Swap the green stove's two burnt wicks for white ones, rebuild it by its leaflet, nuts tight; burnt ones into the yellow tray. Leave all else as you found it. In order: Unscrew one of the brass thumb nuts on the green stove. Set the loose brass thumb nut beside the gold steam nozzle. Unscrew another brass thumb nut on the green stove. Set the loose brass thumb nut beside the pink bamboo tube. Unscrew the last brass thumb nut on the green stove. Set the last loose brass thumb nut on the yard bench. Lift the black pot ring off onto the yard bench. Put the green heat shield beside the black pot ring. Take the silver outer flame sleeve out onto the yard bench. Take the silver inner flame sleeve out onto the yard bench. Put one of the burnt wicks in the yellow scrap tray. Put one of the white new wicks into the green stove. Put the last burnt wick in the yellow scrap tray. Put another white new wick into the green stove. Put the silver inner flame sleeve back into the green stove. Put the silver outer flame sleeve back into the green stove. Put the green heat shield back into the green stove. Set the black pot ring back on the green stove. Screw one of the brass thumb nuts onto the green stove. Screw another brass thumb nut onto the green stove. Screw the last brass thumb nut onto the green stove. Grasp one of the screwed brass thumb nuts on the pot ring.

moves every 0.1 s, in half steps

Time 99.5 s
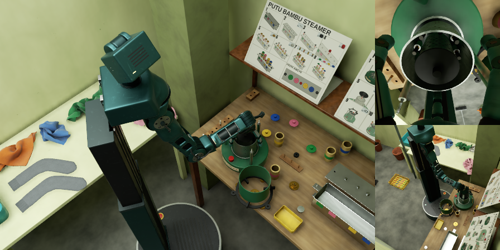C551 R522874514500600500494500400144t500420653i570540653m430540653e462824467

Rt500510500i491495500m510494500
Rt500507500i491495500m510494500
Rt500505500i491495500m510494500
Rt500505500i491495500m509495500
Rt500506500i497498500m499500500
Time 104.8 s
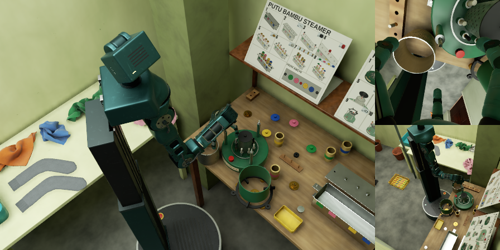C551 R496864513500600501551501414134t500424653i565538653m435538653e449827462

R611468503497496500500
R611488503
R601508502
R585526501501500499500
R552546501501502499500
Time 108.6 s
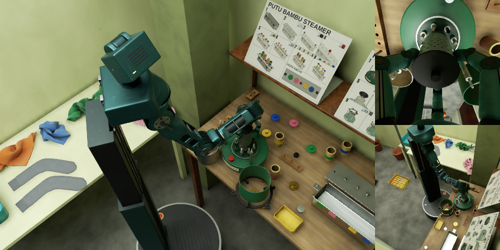C551 R522859515500600500534500406060t500459652i532519652m468519652e471820471

R491478588500532500500
R488504613500532500500
R485526621500534500500
R484548617501534499500
R482568604501536499500
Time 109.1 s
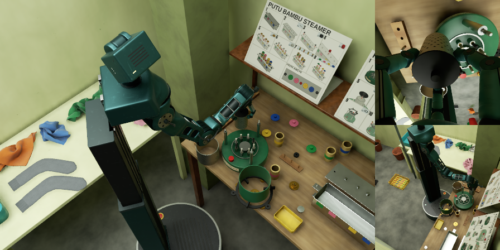C551 R520860540499600499507499400060t500459652i532519652m468519652e471816483

R483588582501536499500
R486598563501534499500
R492600536503532497500
R496590513503528497500
R499566499501520499500
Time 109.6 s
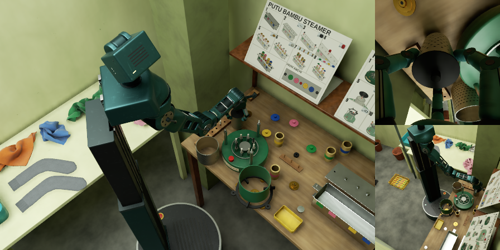C551 R516884557499600499477499403060t500459652i532519652m468519652e470812492

R500538497501510499500
R501516499501504499500
hold
R501500499
hold
hold
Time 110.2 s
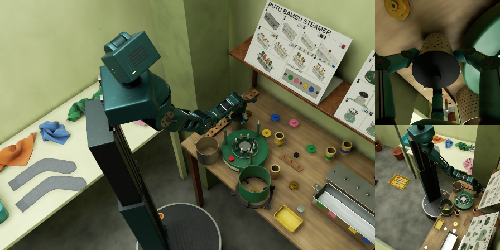C551 R516891557500600500470500405060t500459652i532519652m468519652e470812493

hold
Rt500514496i481488493m519488493
Rt500501500i499500500m501500500
Rt500499500i501500500m499500500
Rt500499500i501501500m499501500
Rt500498500i501501500m499501500
R500496500t500498500i502501500m499501500
R500476500t500491500i509505500m491505500
R501454499t500489500i512507500m488507500
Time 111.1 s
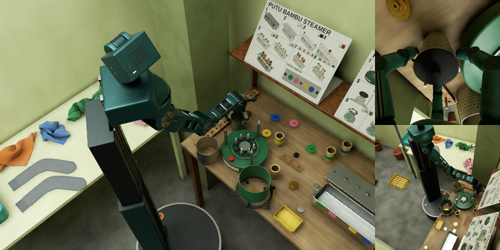C551 R516888557500600500470500405076t500450652i539523652m461523652e470812492

R502440489t500492500
R506438476t500498500
R516450447500498500500
R528466418500496500500
R538482397499490501500
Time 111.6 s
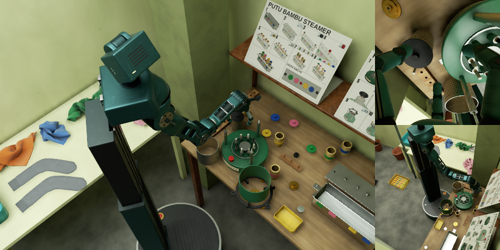C551 R519876547500600501471501404091t500446652i546527652m453527652e467818483

R545490393499482501500
R551494395499472501500
R551496404500466500500
R544496424500470500500
R531496447499478499500
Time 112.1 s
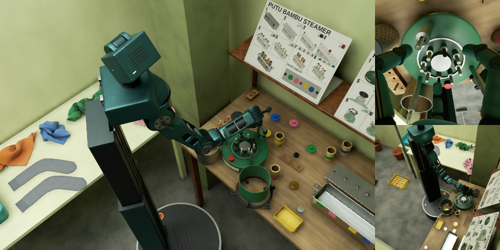C551 R532874520500600501496501400091t500446652i547527652m453527652e472819472

R516498474
hold
R500500500499500501500
hold
hold
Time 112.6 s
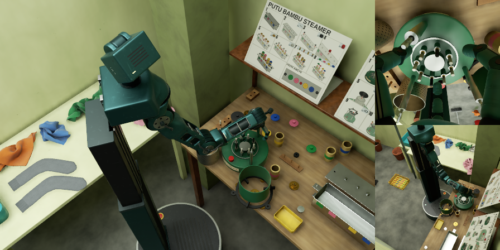C551 R533874518500600500499500400091t500446652i547527652m453527652e474818472

R500504500t500503500i497499500m503499500
R500510500t500509500i493496500m507496500
R500512500t500512500i489494500m511494500
R500512500t500512500i490494500m510494500
R500512500t500512500i490494500m510494500
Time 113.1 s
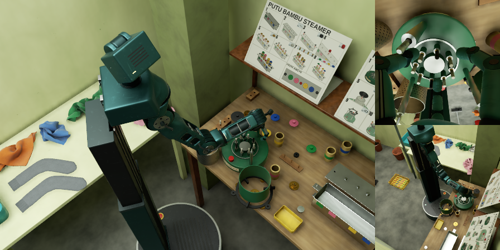C551 R533876518500600500499500400066t500459652i536521652m464521652e474818472

R500512500t500511500i490494500m510494500
R500512500t500511500i490494500m510494500
R500512500t500511500i490494500m510494500
R500516500t500511500i490494500m510494500
R500522500t500503499i495497498m505497498
